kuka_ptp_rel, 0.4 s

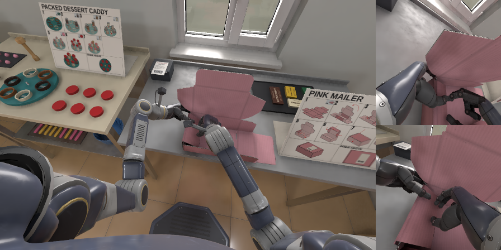R joints -5 10 -33 98 -14 -65 54, 477 27 829, 13 33 -94, 99 -14 9, 31, tips 15 24 124, 24 70 125, 6 70 125, -10 41 66, -22 39 59. L joints -4 18 16 77 49 -74 23, 534 71 834, -11 -92 -38, -91 -6 41, 54, tips 15 -14 125, 23 -82 125, 7 -83 126, -10 -40 66, -21 -39 59. Torso joints 580. Base. Head 10 57. Camera 102 13 1428, 54 10 -84, 18 -98 0

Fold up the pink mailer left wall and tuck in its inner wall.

R: PTP_REL {A1 -0.06, A2 0.04, A3 0.01, A4 0.05, A5 -0.01, A6 -0.09, A7 0.03}
R: GRIP(31.4)
L: PTP_REL {A1 1.15, A2 1.73, A3 -0.30, A4 -1.05, A5 -0.47, A6 -3.82, A7 -0.49}
L: GRIP(66.9)
L: SET_thumb({thumb_x 0.0, thumb_y 3.7, thumb_z -0.2})
L: SET_index({index_x 0.0, index_y -3.6, index_z 0.0})
L: SET_middle({middle_x 0.3, middle_y -4.9, middle_z -1.1})
